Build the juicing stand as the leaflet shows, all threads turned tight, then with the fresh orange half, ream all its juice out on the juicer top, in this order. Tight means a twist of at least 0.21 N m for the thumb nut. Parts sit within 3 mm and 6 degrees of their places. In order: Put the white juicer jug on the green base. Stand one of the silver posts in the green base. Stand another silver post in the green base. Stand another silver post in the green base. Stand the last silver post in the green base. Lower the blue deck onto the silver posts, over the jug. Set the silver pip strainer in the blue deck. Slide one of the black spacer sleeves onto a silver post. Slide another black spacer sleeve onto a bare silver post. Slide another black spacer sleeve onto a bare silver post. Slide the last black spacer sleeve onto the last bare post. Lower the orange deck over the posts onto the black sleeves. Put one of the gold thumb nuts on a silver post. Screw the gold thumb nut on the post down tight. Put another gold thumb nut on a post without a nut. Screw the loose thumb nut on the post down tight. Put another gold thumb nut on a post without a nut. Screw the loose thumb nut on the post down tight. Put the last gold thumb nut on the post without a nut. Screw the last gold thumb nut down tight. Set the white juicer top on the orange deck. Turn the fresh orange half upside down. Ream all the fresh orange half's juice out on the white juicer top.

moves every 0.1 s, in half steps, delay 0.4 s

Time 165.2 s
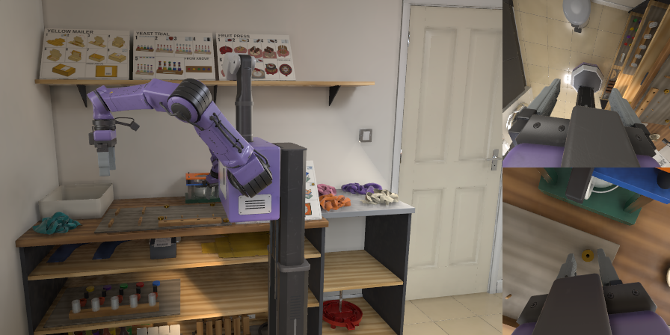C510 R445632743478594526576500565042e439509685 L386558541500600500482500598094e458503498

hold
hold
hold
R500500500499500502460
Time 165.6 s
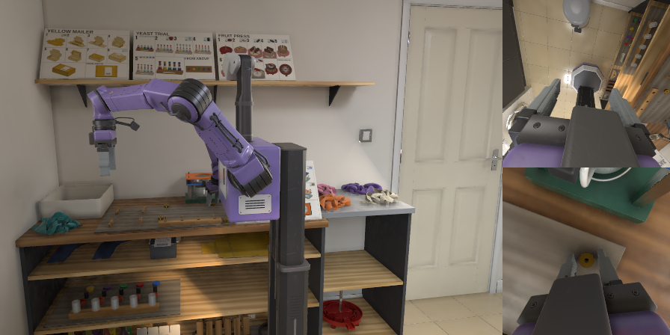C510 R445640743478594526576500565042e440514691 L386558541500600500482500598094e458503498

R500500500499500502460
R500500500500500500466
hold
R500496500
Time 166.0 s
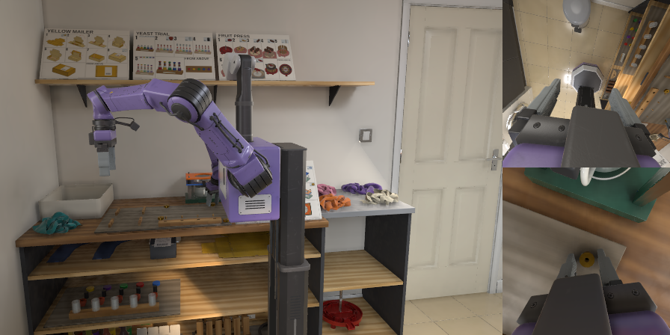C510 R445640743478594526576500565042e440514692 L386558541500600500482500598094e458503498

R500476500
R500448500
R497414501
R496392505
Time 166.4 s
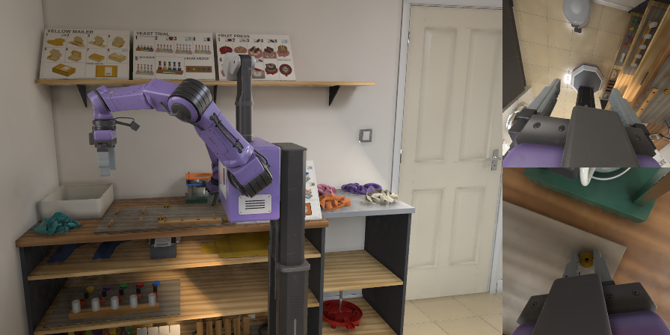C510 R445640743478594526576500565028e440514692 L386558541500600500482500598094e458503498

R489380515500502500500e483456417
R480380526500504500500e476470423
R469390543500506500500e472486438
R458402560500508500500e472500462
